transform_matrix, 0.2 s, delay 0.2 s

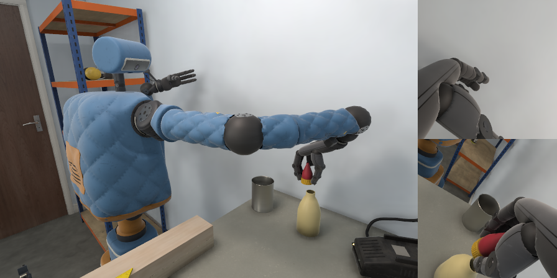R 345 -607 198, 0 0 -100, 17 98 0, 26, tips 17 26 123, 26 69 124, 6 68 124, -14 43 56. L 414 80 515, 14 -98 14, -97 -17 -17, 96, tips 17 13 122, 29 -106 124, 6 -107 125, -18 -107 121. Camera -316 -900 522, 64 72 -27, 74 -67 -5
right matrix: -0.985 0.175 -0.003 0.345 0.175 0.985 0.005 -0.607 0.004 0.004 -1.000 0.198; gripper: 0.026; thumb: 0.017 0.026 0.123; index: 0.026 0.069 0.124; middle: 0.006 0.068 0.124; ring: -0.014 0.043 0.056
left matrix: -0.187 -0.972 0.144 0.414 0.111 -0.167 -0.980 0.080 0.976 -0.167 0.139 0.515; gripper: 0.096; thumb: 0.017 0.013 0.122; index: 0.029 -0.106 0.124; middle: 0.006 -0.107 0.125; ring: -0.018 -0.107 0.121

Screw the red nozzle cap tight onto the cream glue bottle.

right matrix: -1.000 0.002 0.007 0.361 0.002 1.000 0.000 -0.618 -0.007 0.000 -1.000 0.191; gripper: 0.011; thumb: 0.020 0.049 0.115; index: 0.025 0.056 0.121; middle: 0.006 0.058 0.120; ring: -0.013 0.043 0.056
left matrix: -0.187 -0.972 0.143 0.414 0.112 -0.166 -0.980 0.080 0.976 -0.167 0.140 0.515
